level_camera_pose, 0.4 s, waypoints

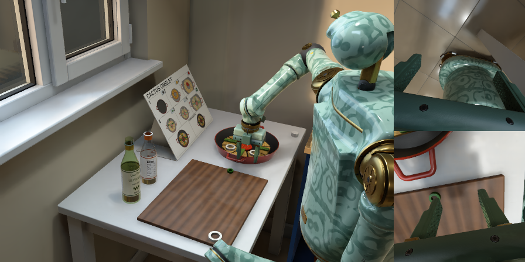R 222 814 1366, 0 100 1, 92 0 -39, 56. L 93 953 764, 0 100 0, 4 0 100, 110. Base. Camera 1662, 2 46 89, 100 -4 0
R555703591500600501592500461056 L523738441500600500504500600110 B500500500

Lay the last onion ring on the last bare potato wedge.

R543704557500600500593500462056
